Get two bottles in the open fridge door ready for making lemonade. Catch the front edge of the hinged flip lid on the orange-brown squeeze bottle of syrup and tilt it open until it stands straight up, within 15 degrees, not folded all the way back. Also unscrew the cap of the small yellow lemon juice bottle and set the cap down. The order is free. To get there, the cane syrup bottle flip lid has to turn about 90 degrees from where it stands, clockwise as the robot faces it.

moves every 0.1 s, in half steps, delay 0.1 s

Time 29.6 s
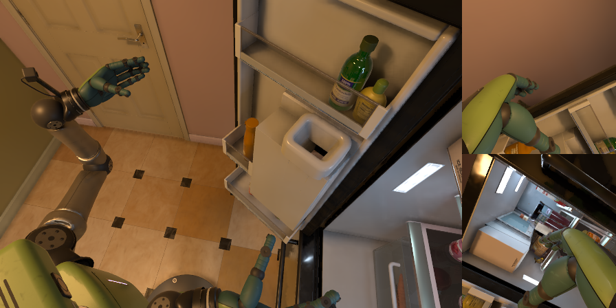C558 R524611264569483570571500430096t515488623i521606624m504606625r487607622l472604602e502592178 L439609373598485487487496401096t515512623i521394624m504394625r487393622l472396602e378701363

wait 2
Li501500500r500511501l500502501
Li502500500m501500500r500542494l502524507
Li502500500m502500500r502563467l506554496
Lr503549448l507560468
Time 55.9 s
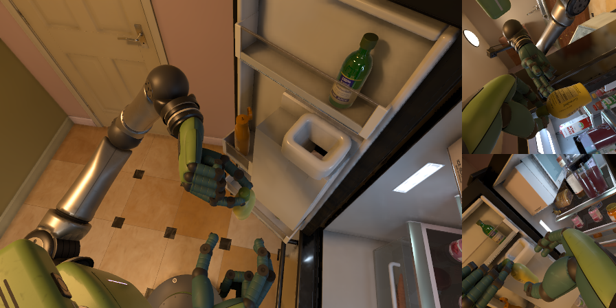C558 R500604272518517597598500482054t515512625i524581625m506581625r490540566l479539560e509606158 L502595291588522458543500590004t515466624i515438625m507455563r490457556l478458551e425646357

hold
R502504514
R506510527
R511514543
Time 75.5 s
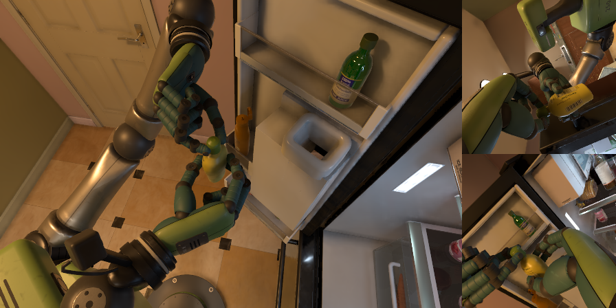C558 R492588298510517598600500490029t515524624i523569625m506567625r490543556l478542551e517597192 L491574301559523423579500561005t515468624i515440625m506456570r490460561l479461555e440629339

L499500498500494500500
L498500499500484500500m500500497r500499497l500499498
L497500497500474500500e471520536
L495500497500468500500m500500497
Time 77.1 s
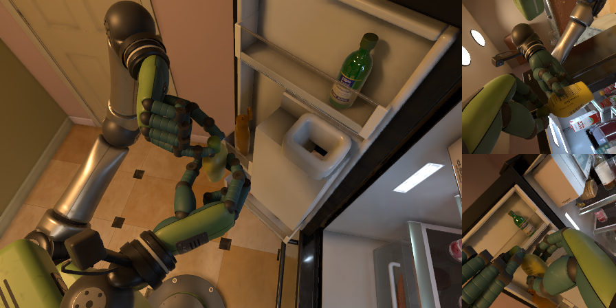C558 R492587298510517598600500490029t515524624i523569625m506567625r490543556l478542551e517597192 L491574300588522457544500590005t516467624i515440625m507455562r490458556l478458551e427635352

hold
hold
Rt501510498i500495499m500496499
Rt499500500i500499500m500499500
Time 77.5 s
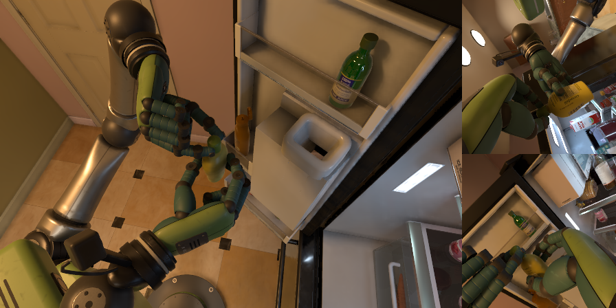C558 R492587298510517598600500490029t516524625i524569625m506567625r490543556l478542551e516597192 L491574300588522457544500590005t516467624i515440625m507455562r490458556l478458551e427635352

Rt500499500i500501500m500501500
Rt500499500i500502500m500502500
Rt500499500i500502500m500503500
Rt500498500i500503500m500503500
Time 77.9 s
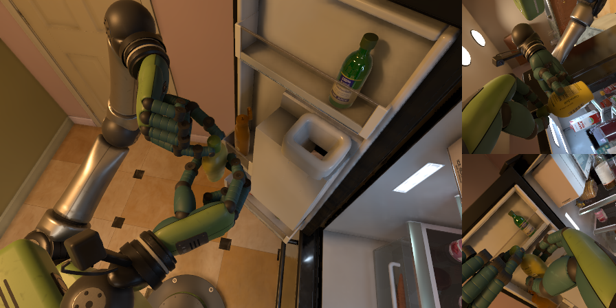C558 R492587298510517598600500490034t516521625i524572625m506569625r490543556l478542551e517597192 L491574300588522457544500590005t516467624i515440625m507455562r490458556l478458551e427635352

Rt499492500i500508500m500509500r500498504l501498502
Rt499488500i500513500m500514500l500499503
Rt499489500r500498507l501498505
Rm501507500r500500504l500499504
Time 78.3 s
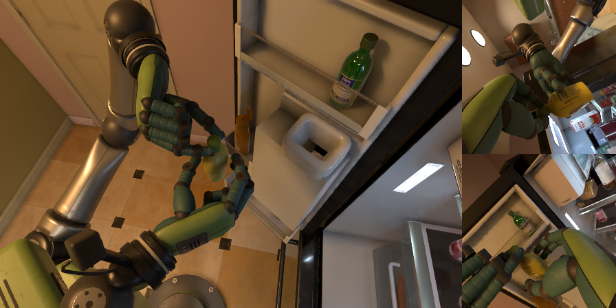C558 R492588298510517598600500490054t515512625i524582626m506581625r490541559l478541554e517597192 L491573300588522457544500590005t516467624i515440625m507455562r490458556l478458551e427635352

Rr500500504
Rl500500502
Rr500500502
Rr500500502l500500502
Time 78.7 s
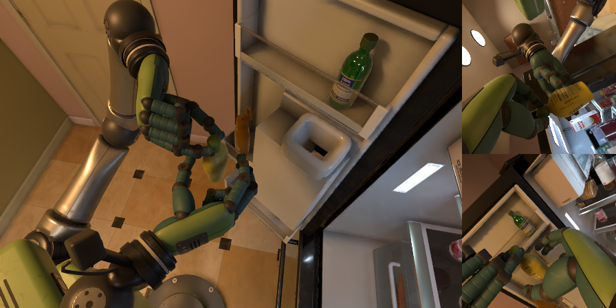C558 R492588298510517598600500490062t515508625i524585625m507585625r490541564l478540558e517597192 L491574300588522457544500590005t516467624i515440625m507455562r490458556l478458551e427635352

hold
Rr500499501l501500501
L501500504500498500500
L505498509
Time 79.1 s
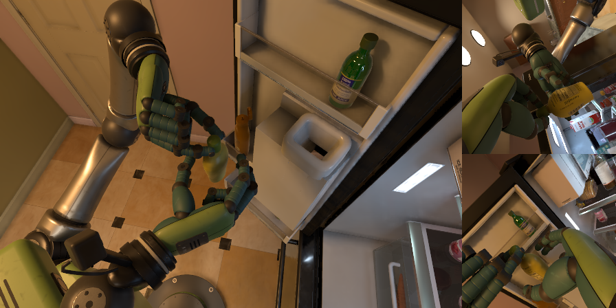C558 R492587298510517598600500490062t515508625i524585625m507585625r490540566l479540559e517597192 L491574300588522458543500590005t516467624i515440625m507455562r490458556l478458551e427635352

L510494518500494500500e492490500
L515490531500492500500e489484499
L524484537501486498500
L536484535503482497500
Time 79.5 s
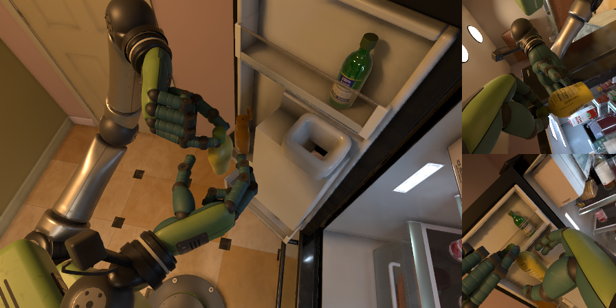C558 R492587298510517598600500490062t515508625i524585625m507585625r490540566l479540559e517597192 L493572305590522462539500592005t516467624i515440625m507455562r490458556l478458551e425632352

L550480529503476495500
R499500498 L564480518503470491500
L572480510505466488500
L575478507507464488500
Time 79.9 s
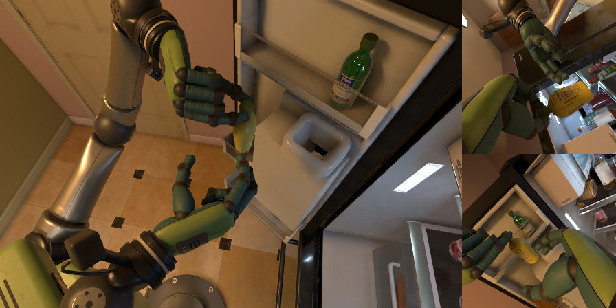C558 R492588298510517598600500490062t515508625i524585625m507585625r490540566l479540559e516597192 L506568311596518481520497598005t516467624i515440625m507455562r490458556l478458551e427627348

L577478506507464488500e508472477
L579478506505464488500t500480493r500499499e509472474
L578478504504464486500
L579478506506464486500
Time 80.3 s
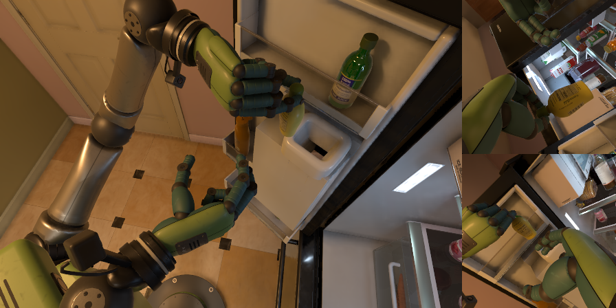C558 R492587298510517598600500490062t515508625i524585625m507585625r490540566l479540559e516597192 L523563314599511507494493600005t515467624i515440625m507455562r490458556l478458551e430621342

L579480506507464488500
L575480507505468488500
L570484512505472488500
L560490520505480490500
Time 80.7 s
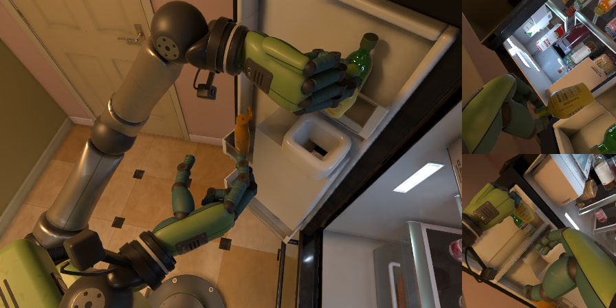C558 R492587298510517598600500490062t515508625i524585625m507585625r490540566l479540559e516597192 L540558316595501532469491594005t514467624i515440625m507455562r490457556l478458551e436615332

L550496527505490494500e522488462
L541500532503496497500e519488465
L533506532e515492473
L530516531e513496480
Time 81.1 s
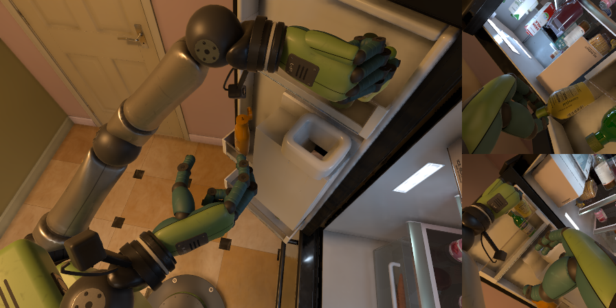C558 R492587298510517598600500490062t515508625i524585625m507585625r490540566l479540559e516597192 L550557322592497538461489592005t514467624i515440625m507455562r490457556l478458551e440613324

L524526526497500503500t503481493e509500489
L518534518492500507500e504506501
L515542514488500510500e502506506
L512544513487500512500e502504501
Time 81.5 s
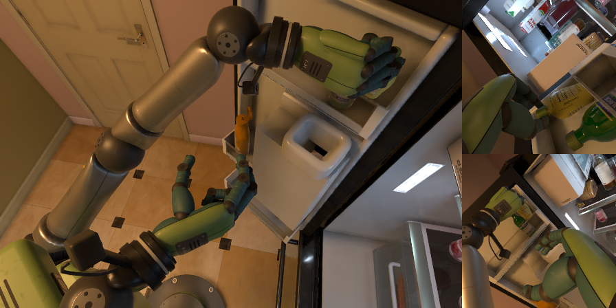C558 R492587298510517598600500490062t515508625i524585625m507585625r490540566l479540559e516597192 L555564327592502538462492592005t515467624i515439625m507455562r490457556l478458551e441614323

L512542511486500515500e507502494
L511540509484500517500e510500484
L509534510486500515500e511498482
L506526507489500512500
